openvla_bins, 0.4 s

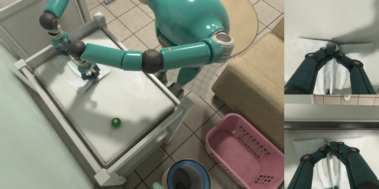R -395 -227 1097, 3 37 93, 72 -65 24, 0, tips 0 -9 145, 12 4 146, -12 3 147. L -250 -95 1039, 3 36 93, -71 66 -23, 0, tips 0 10 145, 12 -2 146, -12 -3 147. Camera 1837, 0 -40 -92

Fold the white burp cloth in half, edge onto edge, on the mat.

122 116 90 119 117 132 0 128 128 128 128 128 128 128 128 128 123 118 89 121 116 133 0 128 128 128 128 128 128 128 128 128
